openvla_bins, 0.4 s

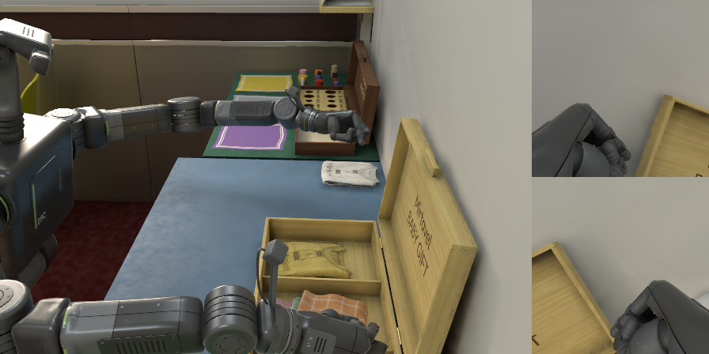R 153 221 755, 59 12 79, 75 26 -60, 0, tips 21 45 80, 17 48 125, 6 43 75, -10 40 66, -23 39 60. L 230 -85 1258, 40 71 -57, -89 45 -7, 0, tips 21 -44 80, 17 -48 124, 6 -43 74, -10 -40 66, -22 -38 60. Base. Camera 1561, -1 -88 -47

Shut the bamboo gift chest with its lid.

150 121 120 163 165 115 0 128 128 128 128 128 128 128 128 128 128 128 128 128 128 128 143 133 117 106 105 121 0 128 128 128 128 128 128 128 128 128 128 128 128 128 128 128 128 128 128
